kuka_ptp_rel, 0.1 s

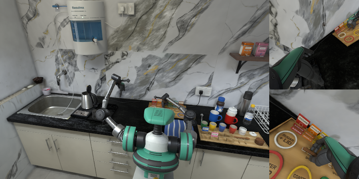R joints 122 12 -91 59 71 -73 51, 745 -27 28, 0 0 -100, 100 -3 0, 19, tips 15 30 125, 24 64 126, 6 64 125, -10 41 59, -22 40 53. L joints 144 62 -62 85 86 -115 22, 491 365 308, 0 0 -100, -100 0 0, 96, tips 15 12 123, 21 -106 124, 4 -106 125, -13 -107 122, -28 -104 102. Torso joints 89. Base. Camera -796 -23 1010, 88 18 -45, 20 -98 -1

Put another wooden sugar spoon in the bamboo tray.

R: GRIP(20.4)
R: SET_little({little_x -0.9, little_y -0.2, little_z 3.3})
